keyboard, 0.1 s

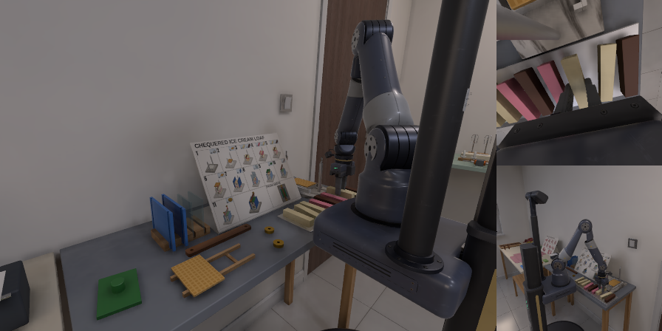R 379 342 904, 0 100 -1, 75 1 66, 25. Base. Camera 385, 0 25 97, 100 0 0

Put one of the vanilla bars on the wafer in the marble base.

> a1 r25 w2 x1
